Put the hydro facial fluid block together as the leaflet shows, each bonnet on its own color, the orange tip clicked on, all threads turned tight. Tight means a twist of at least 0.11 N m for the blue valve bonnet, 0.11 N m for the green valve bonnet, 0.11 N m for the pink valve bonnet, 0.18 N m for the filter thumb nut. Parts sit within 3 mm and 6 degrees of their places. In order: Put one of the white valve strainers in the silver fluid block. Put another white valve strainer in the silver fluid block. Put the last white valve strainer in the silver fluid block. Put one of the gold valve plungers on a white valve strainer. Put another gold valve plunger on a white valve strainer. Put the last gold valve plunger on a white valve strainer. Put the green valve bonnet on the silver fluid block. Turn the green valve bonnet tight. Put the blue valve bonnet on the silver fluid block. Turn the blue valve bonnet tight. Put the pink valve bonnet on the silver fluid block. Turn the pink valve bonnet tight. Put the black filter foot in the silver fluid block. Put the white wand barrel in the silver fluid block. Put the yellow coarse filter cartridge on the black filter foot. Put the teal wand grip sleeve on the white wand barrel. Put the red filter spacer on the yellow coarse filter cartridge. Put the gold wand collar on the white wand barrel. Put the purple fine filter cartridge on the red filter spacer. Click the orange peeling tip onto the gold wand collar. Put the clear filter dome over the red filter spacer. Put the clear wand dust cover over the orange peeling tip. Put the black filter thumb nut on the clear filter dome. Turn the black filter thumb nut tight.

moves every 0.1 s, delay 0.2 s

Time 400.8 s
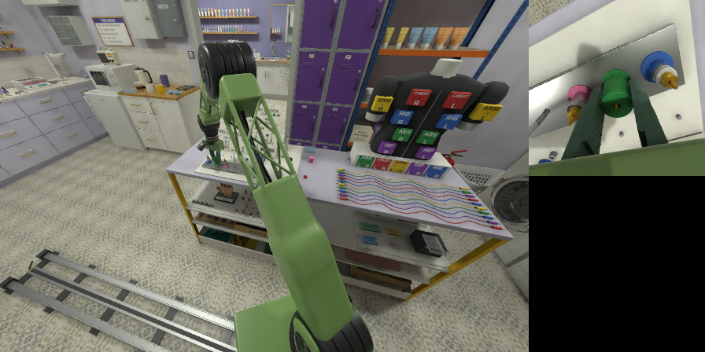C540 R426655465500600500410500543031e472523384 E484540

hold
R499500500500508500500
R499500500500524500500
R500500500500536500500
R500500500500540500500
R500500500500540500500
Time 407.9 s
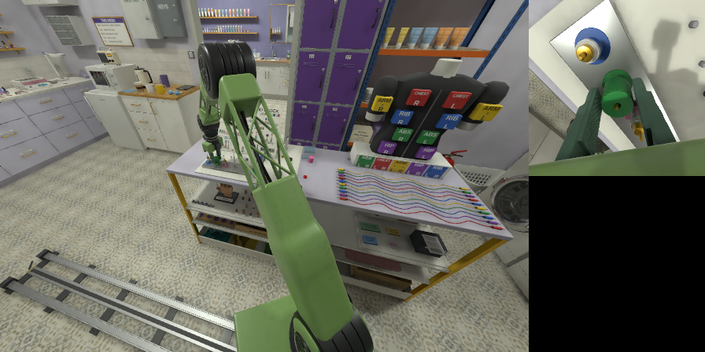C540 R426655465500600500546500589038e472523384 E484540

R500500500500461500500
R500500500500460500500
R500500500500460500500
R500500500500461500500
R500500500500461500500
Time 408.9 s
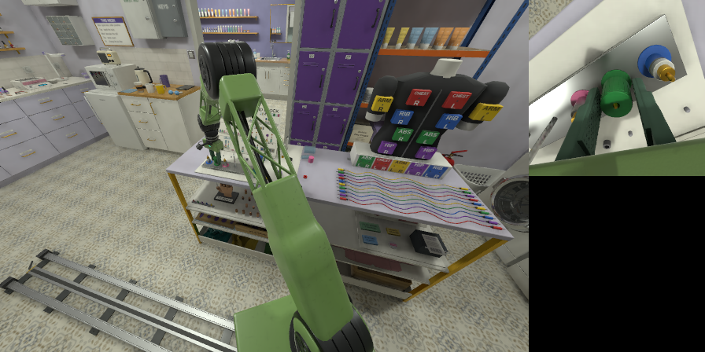C540 R426655465500600500413500550038e472523384 E484540

R500500500500468500486
R500500500500484500500
hold
hold
R499500500500509500500
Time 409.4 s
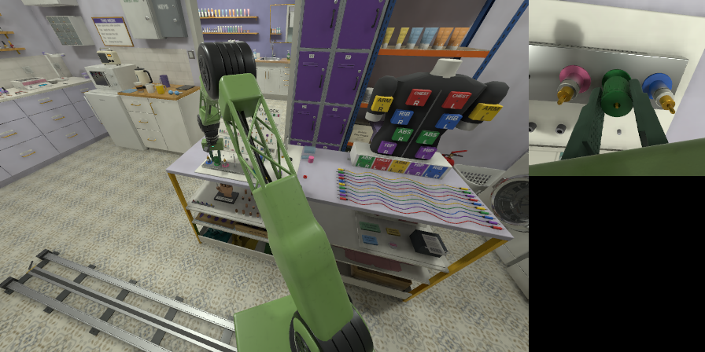C540 R426655465500600500400500492031e472523384 E484540

R499500500500525500500
R499500500500536500500
R499500500500540500500
R499500500500541501500
R499500500500541501500
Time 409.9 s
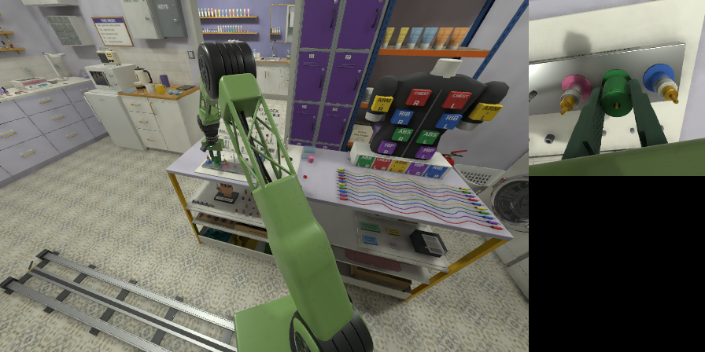C540 R426655465500600500403500523030e472523384 E484540

R499500500500535500500
R499500500500527501500
R499500500500517501500
R499500500500507500500
hold
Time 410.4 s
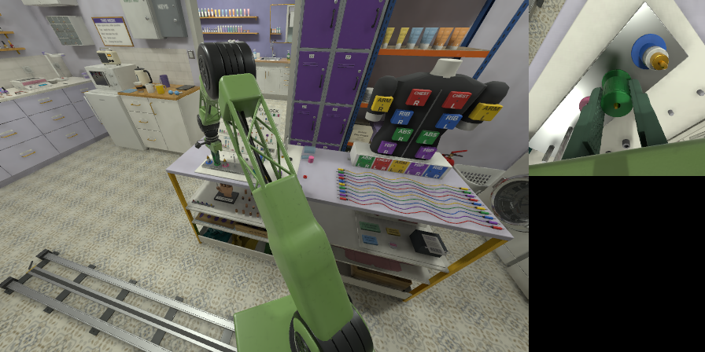C540 R426655465500600500438500579030e472523384 E484540

hold
R500500500500518501500
R500500500500535501500
R499500500500539500500
R499500500500539500500
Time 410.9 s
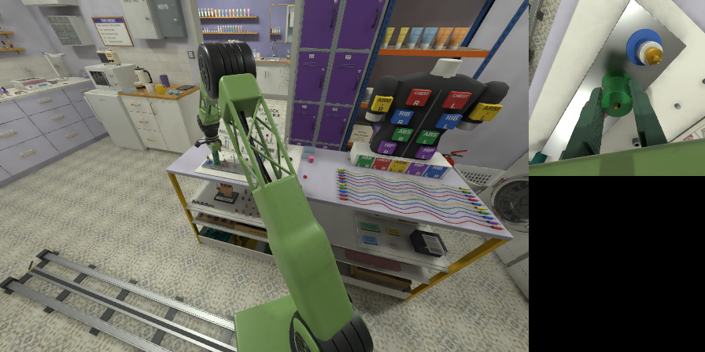C540 R426655465500600500453500588030e472523384 E484540

R499500500500540501500
R500500500500538501500
R500500500500530500500
R499500500500520500500
R499500500500510501500
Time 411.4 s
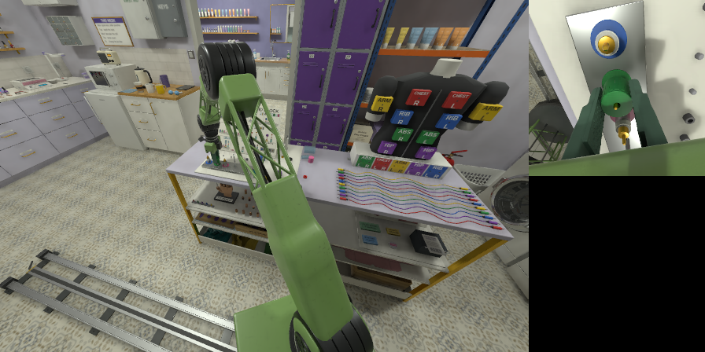C540 R427655466500600500525500597030e472523384 E484540

hold
hold
R500500500501517500500
R500500500501534500500
R499500500500539501500
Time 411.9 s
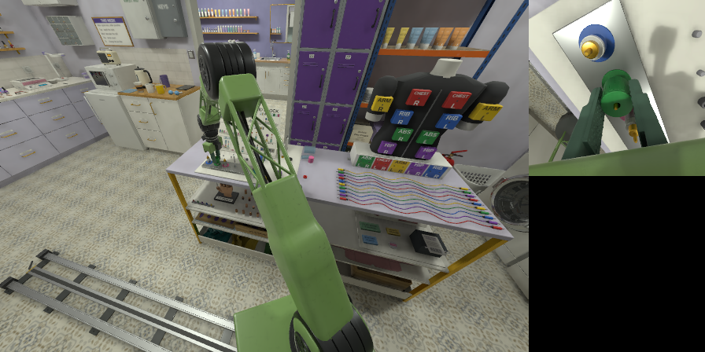C540 R426655466500600500543500590030e472524384 E484540

R499500500500539501500
R500500500501540500500
R499500500500537500500
R499500500500530501500
R499500500501521501500
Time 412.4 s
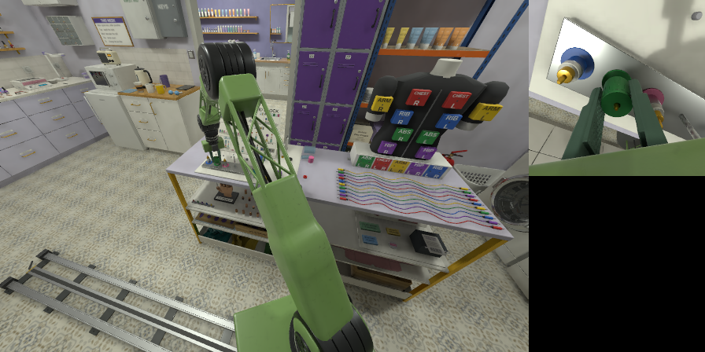C540 R427656466500600500592500540030e472524384 E484540

R499500500500510500500
hold
hold
R499500500500517500500
R499500500500534500500
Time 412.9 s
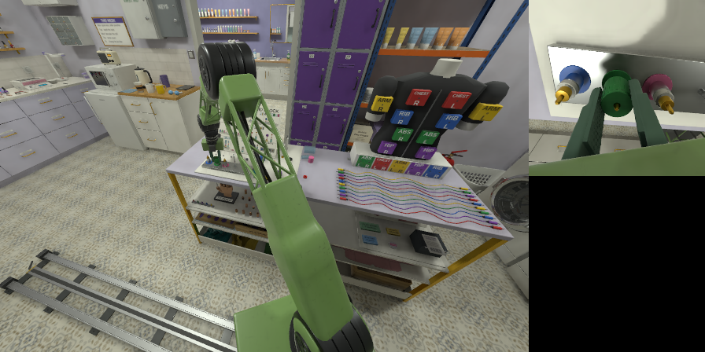C540 R426656466500600500600500508030e472524384 E484540

R499500500500539501500
R499500500501539501500
R499500500500540500500
R499500500500538500500
R499500500501530501500
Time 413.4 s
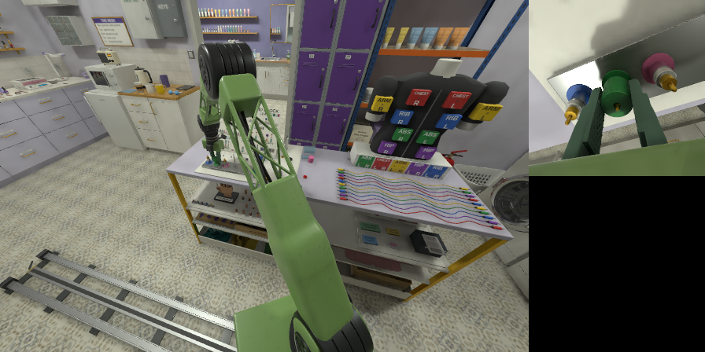C540 R427656466500600500589500454030e472524384 E484540

R499500500500520501500
R499500500500510500500
hold
hold
R499500500500517501500
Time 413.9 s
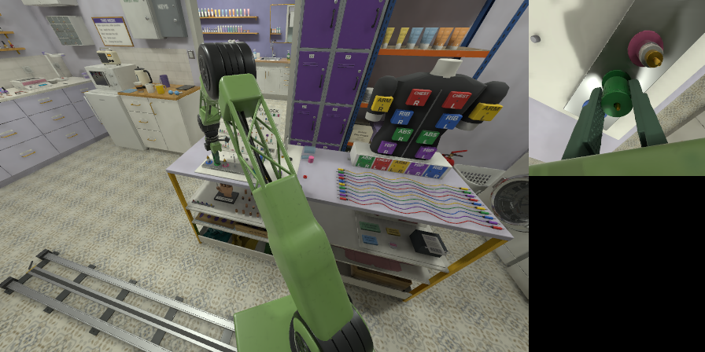C540 R427656466500600500557500418030e472524384 E484540

R499500500500534501500
R499500500500539500500
R499500500500539500500
R499500500501539501500
R499500500501537501500
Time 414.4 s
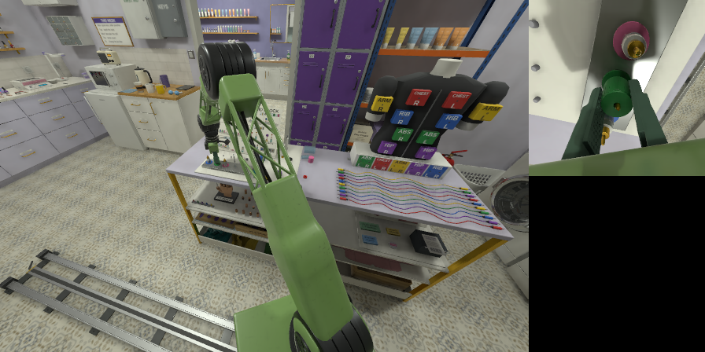C540 R427656466500600500519500402030e472524384 E484540

R499500500500530500500
R499500500500521500500
R499500500501511500500
hold
hold
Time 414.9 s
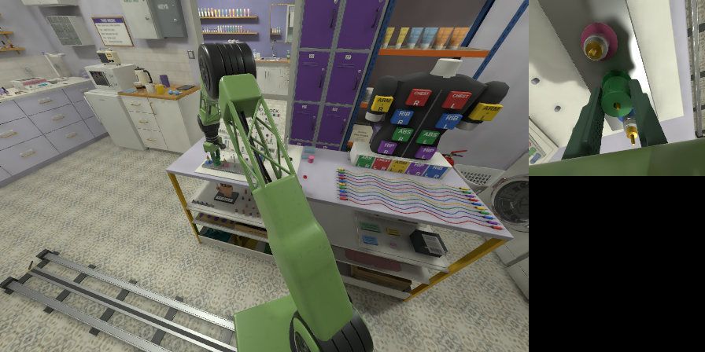C540 R427656465500600500459500409030e472524384 E484540

R499500500500499500510
R499500500500499500508
hold
hold
hold
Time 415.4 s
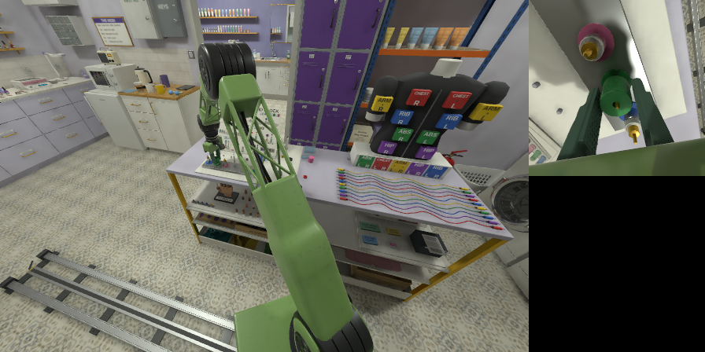C540 R426656465500600499457500410041e472524384 E484540

R500500500500488500500
R500500500500471500500
R500500500500462500500
R500500500500461500500
R500500500500461500500
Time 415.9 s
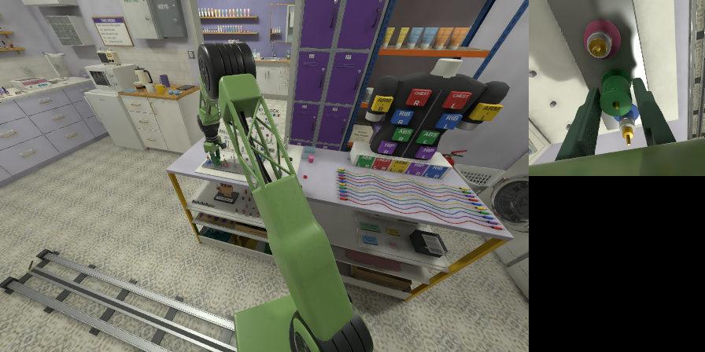C540 R426656465500600500477500403038e472524384 E484540

R500500500500460500500
R500500500500460500500
R500500500500461500500
R500500500500461500500
R500500500500460500500
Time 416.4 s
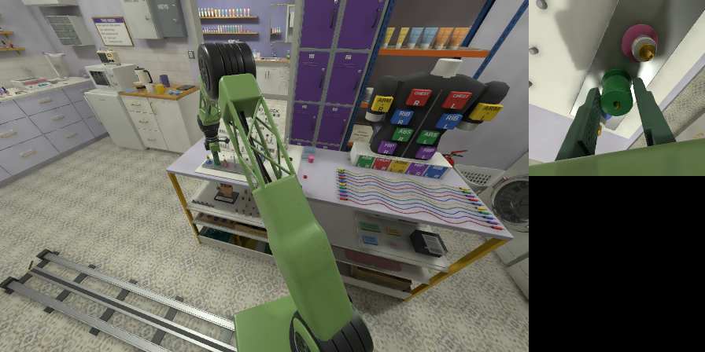C540 R426656465500600500551500414038e472524384 E484540

R500500500500460500500
R500500500500461500500
R500500500500461500500
R500500500500460500500
R500500500500460500500
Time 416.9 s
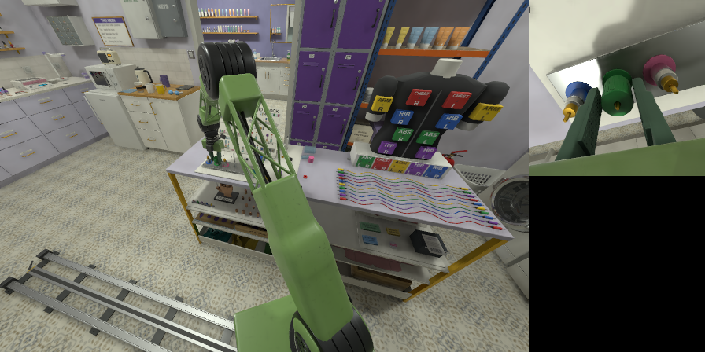C540 R426656465500600500596500473038e472523384 E484540

R500500500500461500500
R500500500500461500500
R500500500500460500500
R500500500500460500500
R500500500500461499500
